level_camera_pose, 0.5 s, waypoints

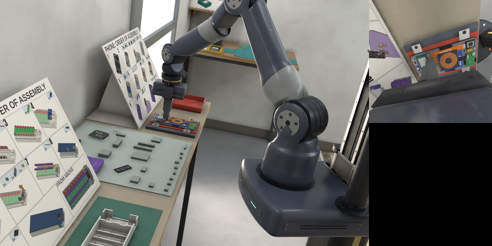R 10 551 1372, 0 100 0, 98 0 -18, 0. Base. Camera 584, 5 39 92, 99 -14 0
R503638593500600500598500482000 B500500500

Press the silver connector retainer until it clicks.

R503636593500600500598500482000
